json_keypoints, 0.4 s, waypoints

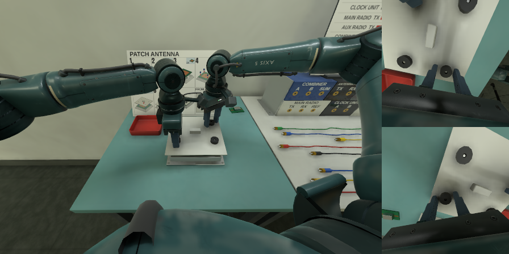R 454 -206 878, 0 0 -100, -31 95 0, 38. L 402 -58 878, -1 0 -100, -97 25 0, 38. Base. Head -16 42. Camera 110 -23 1192, 71 -21 -67, -28 -96 0
{"right": {"points": [454.3, -206.2, 997.7, 462.6, -233.8, 877.7, 444.9, -178.8, 877.7]}, "left": {"points": [402.4, -57.2, 997.9, 373.5, -50.5, 878.0, 430.0, -64.8, 877.8]}, "base": [0.0, 0.0, 0.000], "head": [-0.283, 0.733]}

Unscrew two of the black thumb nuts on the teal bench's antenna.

{"right": {"points": [454.6, -205.8, 997.7, 437.2, -229.5, 877.9, 470.3, -183.1, 877.5]}, "left": {"points": [401.2, -57.5, 996.7, 389.2, -30.8, 876.7, 411.8, -84.5, 876.7]}, "base": [0.3, 0.0, 0.000], "head": [-0.280, 0.733]}
